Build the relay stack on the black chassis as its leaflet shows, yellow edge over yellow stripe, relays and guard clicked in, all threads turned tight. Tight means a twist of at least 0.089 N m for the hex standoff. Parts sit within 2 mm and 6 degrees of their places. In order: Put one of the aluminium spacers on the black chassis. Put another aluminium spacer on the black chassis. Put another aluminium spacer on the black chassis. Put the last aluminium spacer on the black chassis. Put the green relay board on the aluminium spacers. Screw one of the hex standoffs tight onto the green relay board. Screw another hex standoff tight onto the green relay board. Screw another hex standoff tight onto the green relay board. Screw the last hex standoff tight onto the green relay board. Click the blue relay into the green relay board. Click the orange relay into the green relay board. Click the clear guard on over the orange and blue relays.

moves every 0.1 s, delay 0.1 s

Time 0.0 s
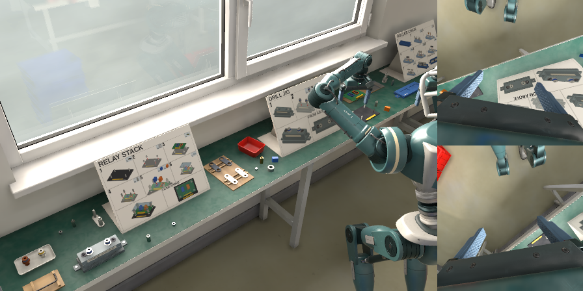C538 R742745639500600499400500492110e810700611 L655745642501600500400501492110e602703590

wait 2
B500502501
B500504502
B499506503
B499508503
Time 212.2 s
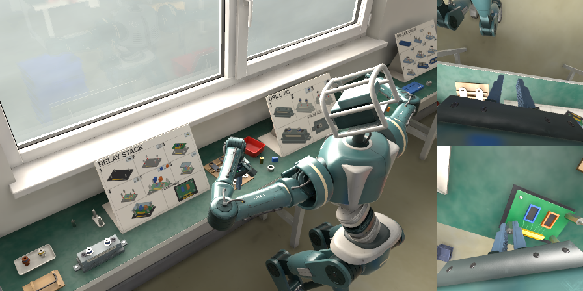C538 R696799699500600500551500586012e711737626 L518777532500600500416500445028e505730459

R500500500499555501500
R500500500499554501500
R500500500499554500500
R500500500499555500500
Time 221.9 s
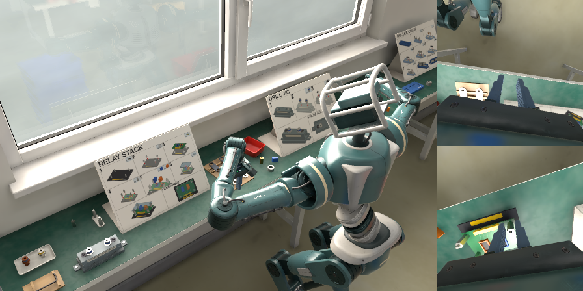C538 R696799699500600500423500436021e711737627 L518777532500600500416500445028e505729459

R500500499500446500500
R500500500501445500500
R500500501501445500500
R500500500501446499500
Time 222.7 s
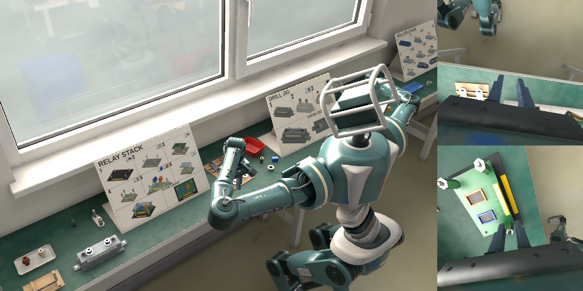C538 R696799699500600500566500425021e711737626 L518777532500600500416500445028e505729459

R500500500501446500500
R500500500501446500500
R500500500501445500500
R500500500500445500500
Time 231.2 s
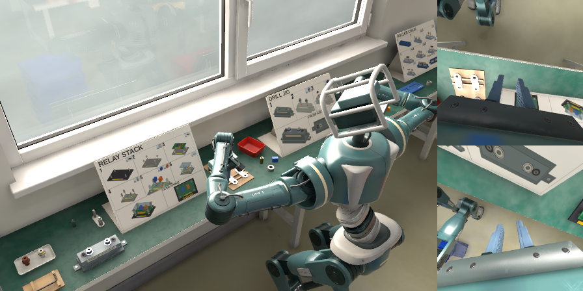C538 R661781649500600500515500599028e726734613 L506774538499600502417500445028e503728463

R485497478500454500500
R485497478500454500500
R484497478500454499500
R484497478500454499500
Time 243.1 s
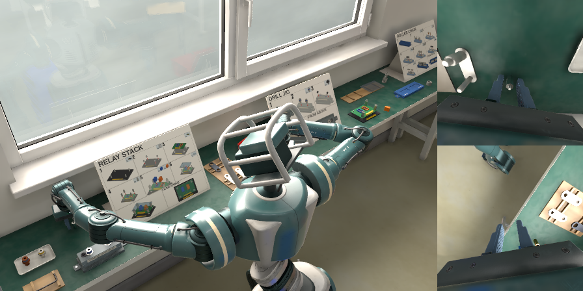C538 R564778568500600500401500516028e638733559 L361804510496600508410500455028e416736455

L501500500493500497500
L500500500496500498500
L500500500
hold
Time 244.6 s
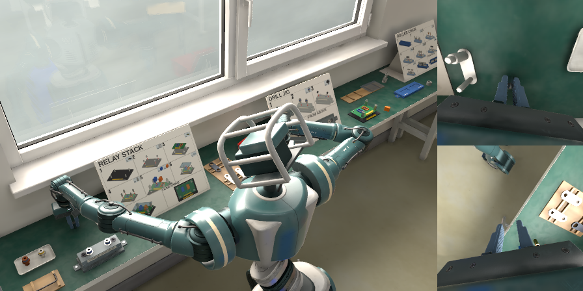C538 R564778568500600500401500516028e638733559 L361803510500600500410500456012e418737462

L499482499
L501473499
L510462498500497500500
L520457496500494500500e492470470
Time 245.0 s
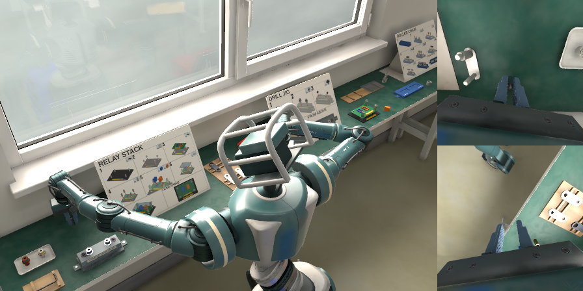C538 R564778568500600500401500516028e638733559 L361794510500600500411500455012e416731458

L532465492500492500500e493472460
L542478490500490499500
L549486491500488499500
L553487493500487499500
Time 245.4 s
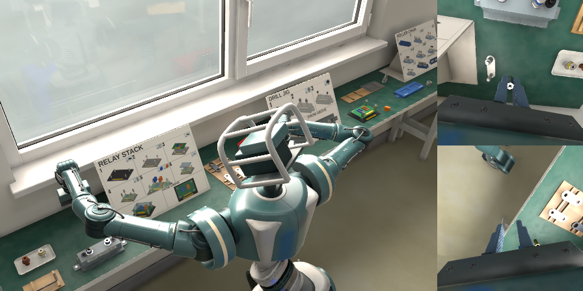C538 R564778568500600500401500516028e638734559 L376781506500600500417500444012e414723440

L555487498500488499500
L554486503500489499500e502490487
L553485509500489499500
L553484512500488499500
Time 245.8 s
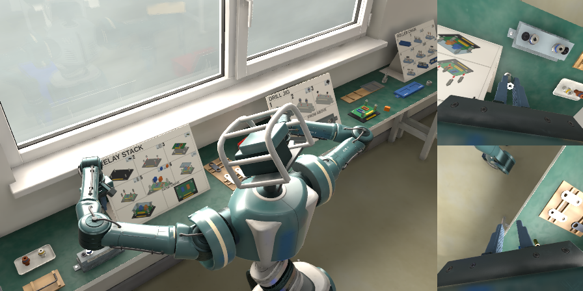C538 R564778568500600500401500516028e638734559 L399775506499600501428500430012e415719433

L549484511500485499500
L543485509500482499500
L538487507500481499500
L533489506500481499500e503488508
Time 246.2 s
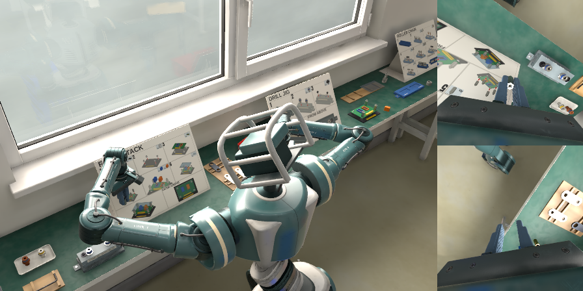C538 R564778568500600500401500516028e638734559 L419769511500600500446500416012e416715437

L528491504500482500500
L525492503500483500500
L519494503500487499500
L511495502500491499500
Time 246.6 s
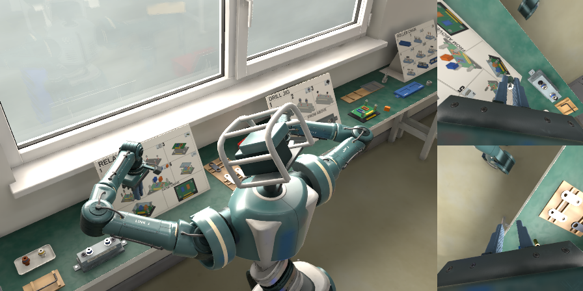C538 R564778568500600500401500516028e638733559 L431765512500600500469500405012e417711440

L505498501
L502499500
L500500500500500500500
hold
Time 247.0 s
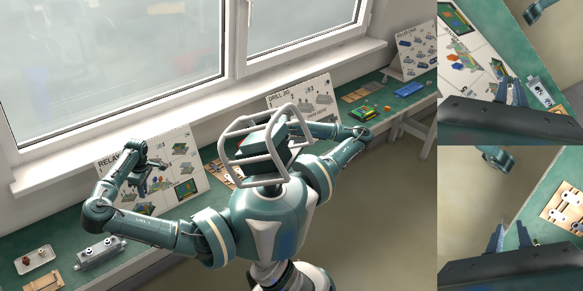C538 R564778568500600500401500516028e638733559 L432764513500600500475500403012e417711440

hold
L500500500
hold
L501499500
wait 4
B500499500
B500497500
B500496500
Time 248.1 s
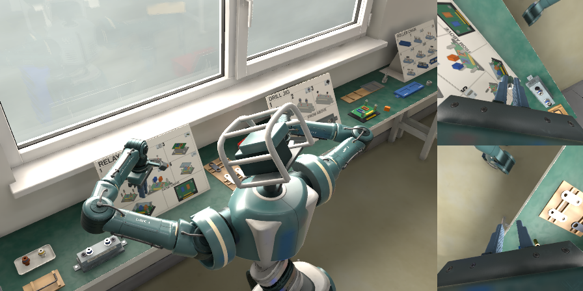C538 R565778568500600500401500516028e638733559 L433764513500600500475500403012e418711440

L500500501 B500495500
B500493500
B500491500
B500490500
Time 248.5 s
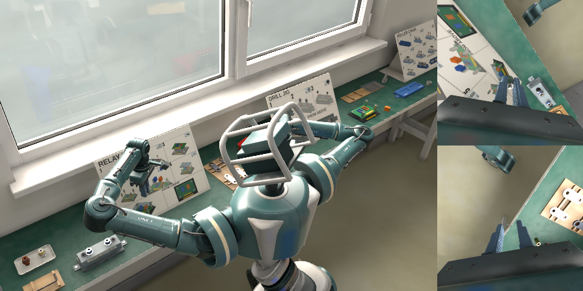C538 R567778569500600500401500516028e640733561 L435764515500600500475500403012e420711442

B500489500
B500488500
B500486500
B500485500
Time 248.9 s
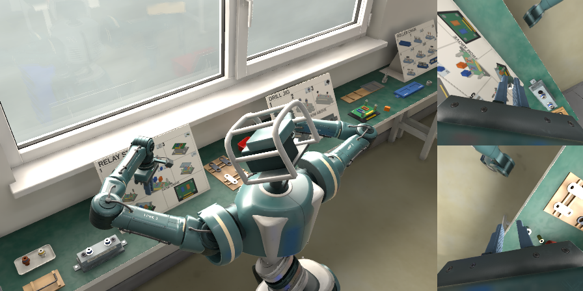C538 R571778572500600500401500516028e645733564 L439764518500600500475500403012e424711445

B500483500
B500482500
B500481500
B500480499
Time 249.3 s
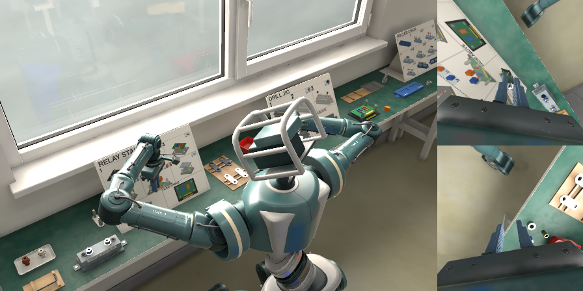C538 R577778577500600500401500516028e651733569 L445764522500600500475500403012e430711450

B500478499
B500477500
B500475500
B500474500
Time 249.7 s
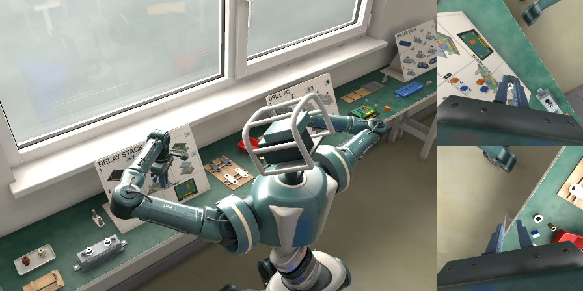C538 R584778582500600500401500516028e659733575 L452764528500600500475500403012e438711456

B500473500
B500472500
B500471500
B500470500
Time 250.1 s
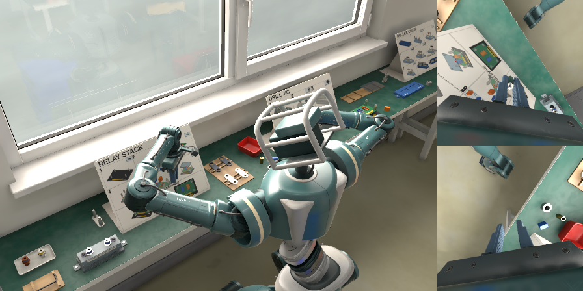C538 R594778589500600500401500516028e668733582 L462764535500600500475500403012e448711463

B500470500
B500469500
B500467500
B500466499
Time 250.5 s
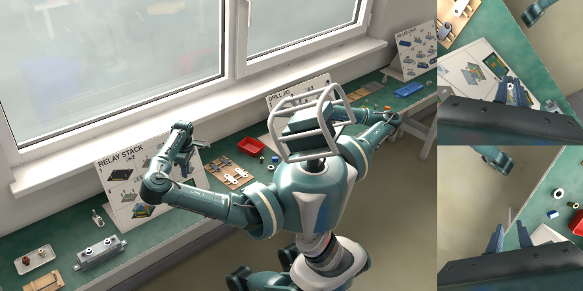C538 R604778597500600500401500516028e679733590 L472764542500600500475500403012e458711471

B500465499
B500464500
B500464500
B500463500
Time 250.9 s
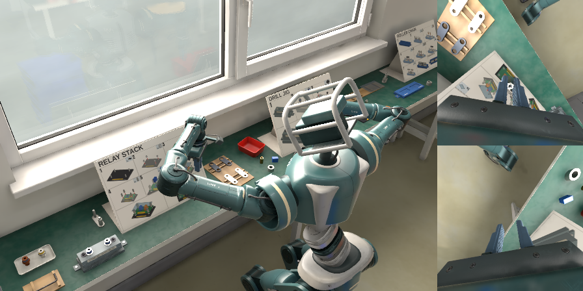C538 R617778606500600500401500517028e692733598 L485764552500600500475500403012e471711480

B500463500
B500462500
B500461499
B500460499
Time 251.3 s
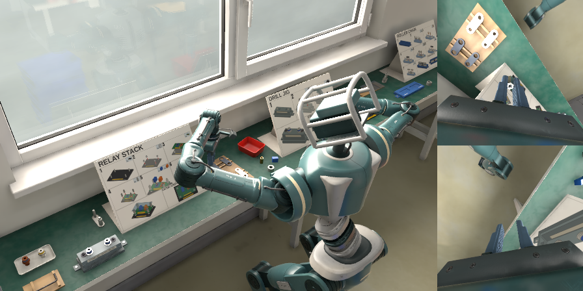C538 R630778615500600500401500517028e705733608 L498764561500600500475500403012e484711490

B500460500
B500460500
B500459500
B501459500
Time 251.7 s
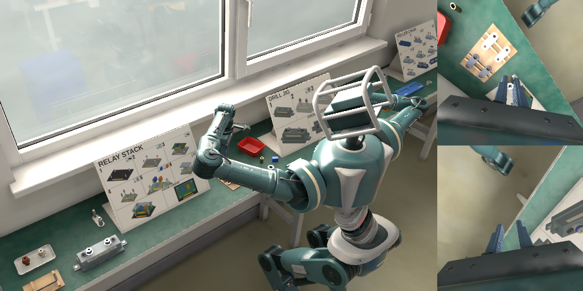C538 R644778626500600500401500517028e719733618 L512764571500600500474500403012e498711500

B501459500
B500459500
B499458500
B500458499
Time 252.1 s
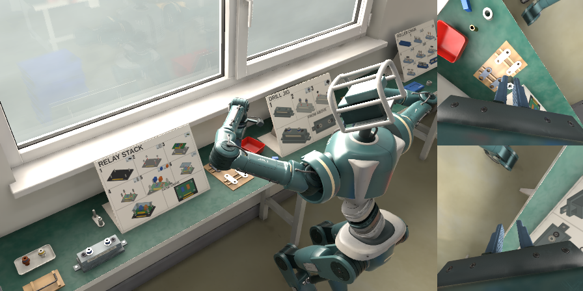C538 R658778636500600500401500517028e733733629 L526764582500600500474500403012e512711511

B500458499
B500458500
B500458500
B500458500
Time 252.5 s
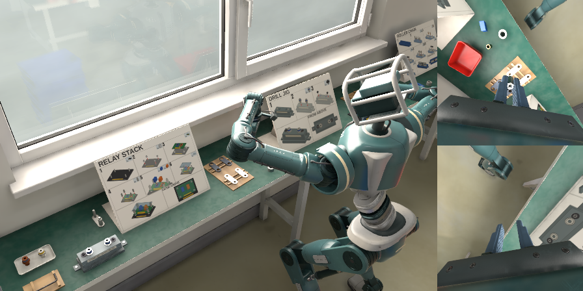C538 R673778647500600500401500517028e748733639 L541764593500600500474500403012e527711522

B500458500
B500458500
B500458499
B500459499
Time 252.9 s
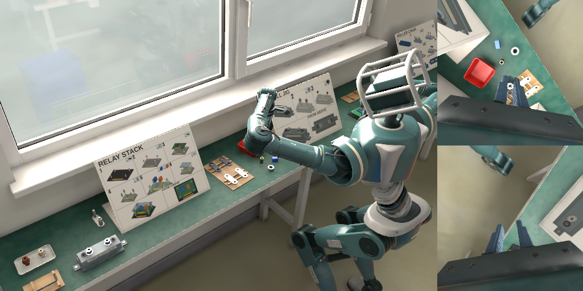C538 R687778657500600500401500517028e763733650 L555764604500600500474500403012e541711532

B500459500
B500459500
B500460500
B500461500
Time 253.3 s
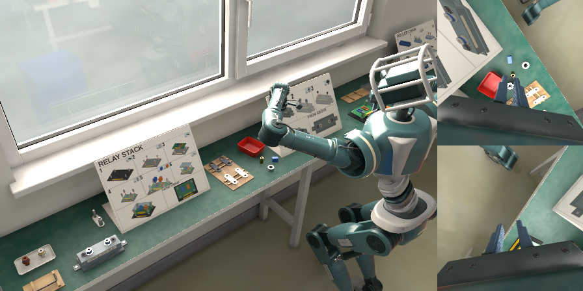C538 R702778668500600500401500517028e777733660 L570764614500600500474500403012e555711543

B500461500
B500461500
B500461499
B500462499
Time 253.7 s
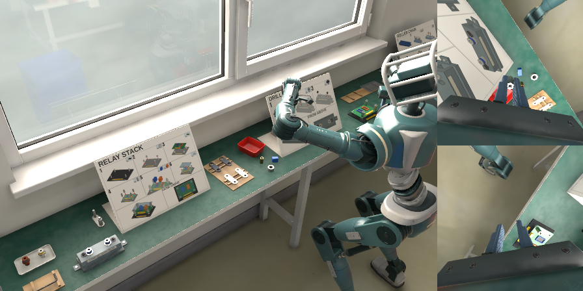C538 R715778678500600500401500517028e790733670 L583764624500600500474500403012e569711553

B500463500
B501465500
B501465500
B500466500
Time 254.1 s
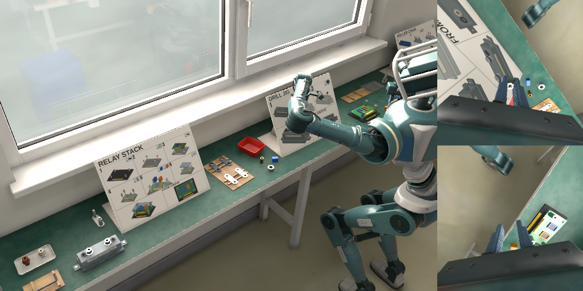C538 R728778687500600500401500517028e803733679 L596764634500600500474500403012e581711562

B499466500
B500467500
B500468500
B500469500
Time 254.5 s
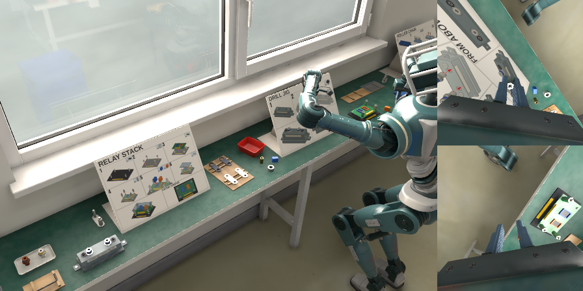C538 R740778695500600500401500517028e814733687 L607764642500600500474500403012e593711570

B500471499
B500472499
B500472500
B500473500
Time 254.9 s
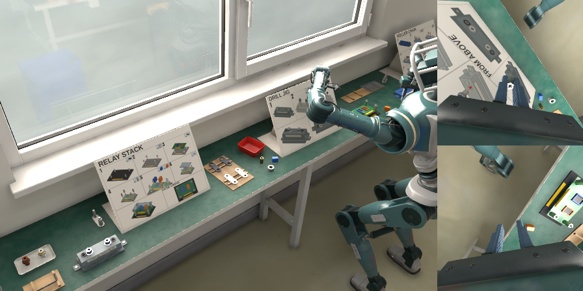C538 R750778703500600500402500517028e824733694 L618764649500600500474500403012e603711578

B500475500
B500476500
B500477500
B500478500
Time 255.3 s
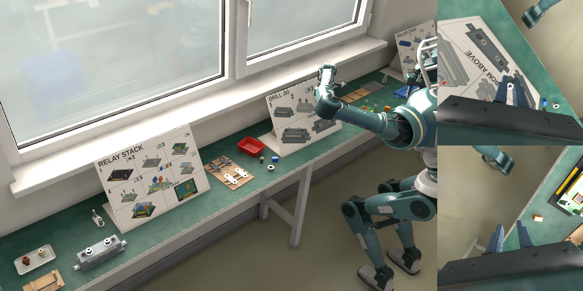C538 R759778709500600500402500517028e833733701 L626764656500600500474500403012e611711584

B500480500
B500481500
B500482500
B500483500
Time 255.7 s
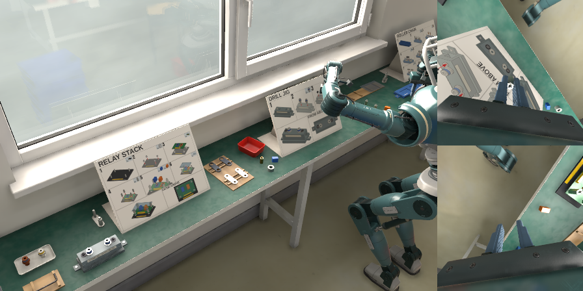C538 R766778714500600500402500517028e840733705 L633764661500600500474500403012e618711589

B500485500
B500487500
B500488500
B500489499
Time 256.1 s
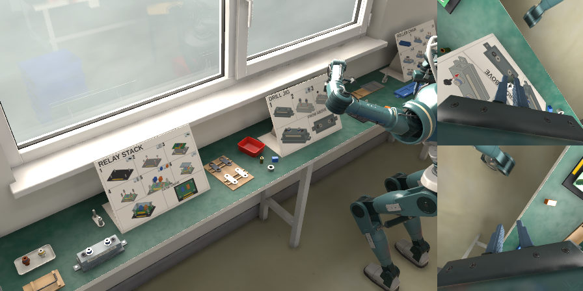C538 R771778718500600500402500517028e845733709 L638764664500600500474500403012e623711592

B500490499
B500492500
B500494501
B500495500
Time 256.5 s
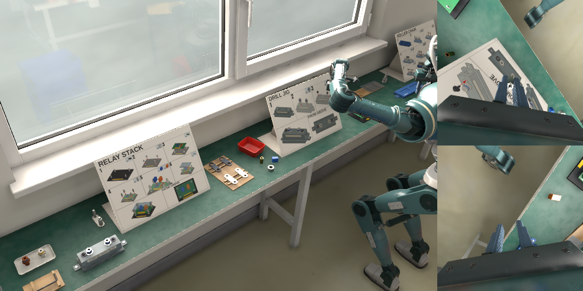C538 R774778720500600500402500517028e848733711 L642764667500600500474500403012e626711594

B500496500
hold
hold
hold
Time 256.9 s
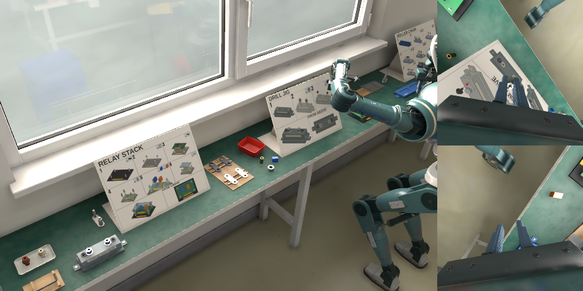C538 R775778721500600500402500517028e848733712 L643764668500600500474500403012e626711595

hold
hold
L503502502500497500500
L507505505500493500500
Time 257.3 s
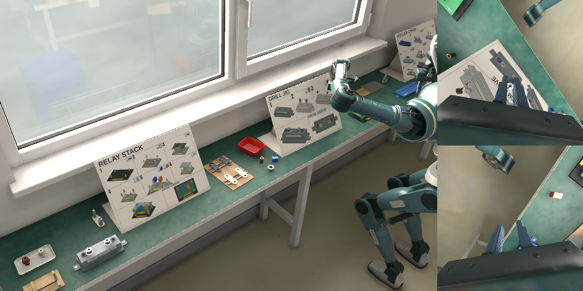C538 R775778721500600500402500517028e848733712 L644764668500600500477500403012e626711595

L514510510500489500500
L519513514500485500500
L522515518500482500500
L523515520501481500500
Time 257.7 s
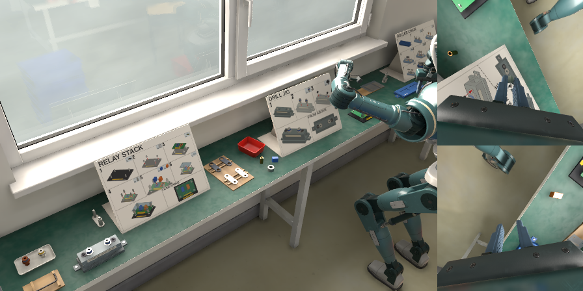C538 R775778721500600500402500517028e848733712 L650769674500600499496499400012e628710603

L524514522501481500500
L525514523501481500500e510496530
L526513524500481500500e513494532
L526513526501481500500
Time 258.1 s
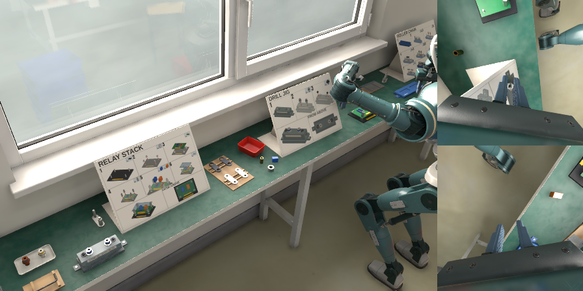C538 R775778721500600500402500517028e848733712 L661775683500600500524500403012e632709616

L528514529501481500500
L530514532501481500500
L533513536500484500500
L534512539501487500500
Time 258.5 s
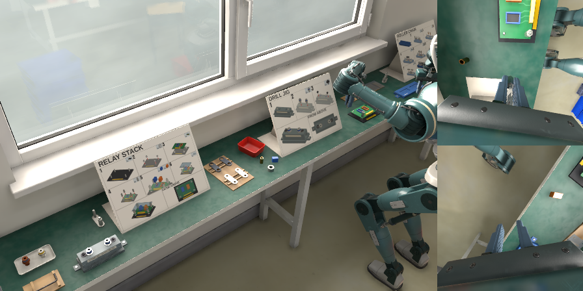C538 R775778721500600500402500517028e848733712 L673781697500600499549500413012e640711633

L530515537501492500500e529507537
L523518531501496500500
L514520519
L505520508
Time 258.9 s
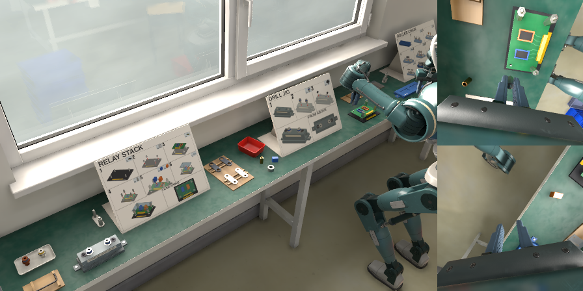C538 R775778721500600500402500517028e848733712 L683788710500600500557500418012e650715646

L500514502
L500507500
L500502500500500500500
hold
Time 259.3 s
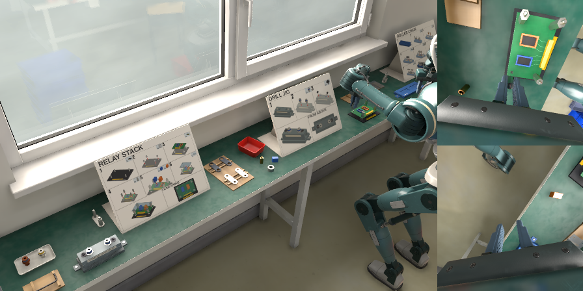C538 R775778721500600500402500517028e848733712 L684793711500600500557500417012e650718647

hold
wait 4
L502503500
L504505501
L505507501
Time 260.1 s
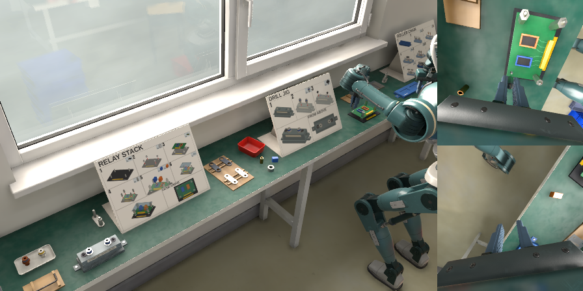C538 R775778721500600500402500517028e848733712 L684794711500600500556500417012e651718648

L504506501
L502506500
L501505500
L500505500
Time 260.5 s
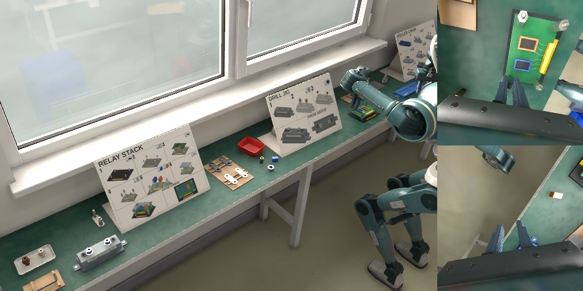C538 R775778721500600500402500517028e848733712 L685796711500600500557500418012e651720649

L500505500
hold
hold
L500502500500522500500
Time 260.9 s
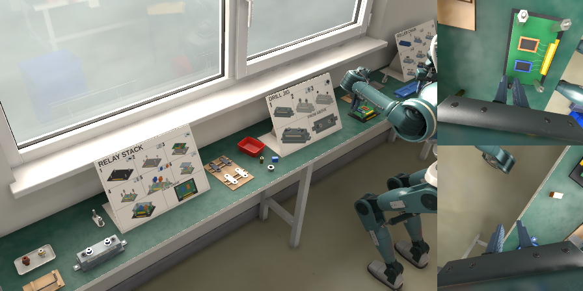C538 R775778721500600500402500517028e848733712 L685797711500600500557500418012e651720649

L500502500500544500500e498506500
L500502500500553500500
L500501500500554500500e498505500
L500502500499555500500
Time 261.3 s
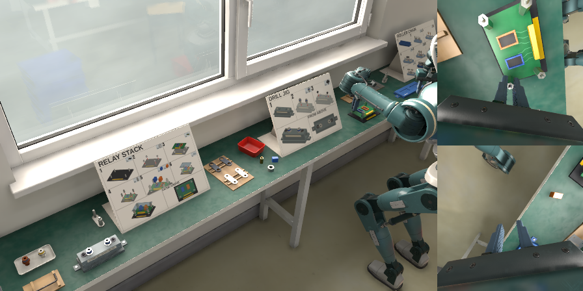C538 R775778721500600500402500517028e848733712 L685797711500600500490500401012e650722648

L500502500499555500500
L500502501500555500500e499505500
L500502501500555500500
L500502501500554500500
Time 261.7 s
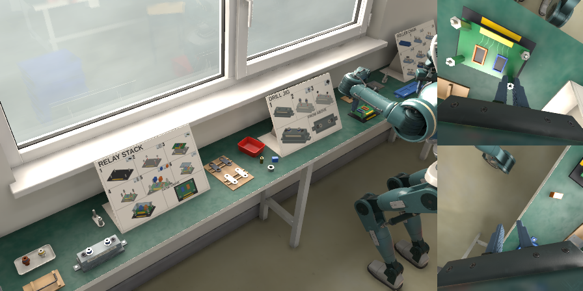C538 R775778721500600500402500517028e848733712 L685797711500600500421500438012e649724648

L500502501500554500500e499505500
L500502501500555501500
L500502501500555501500
L501502501499555500500e500504500
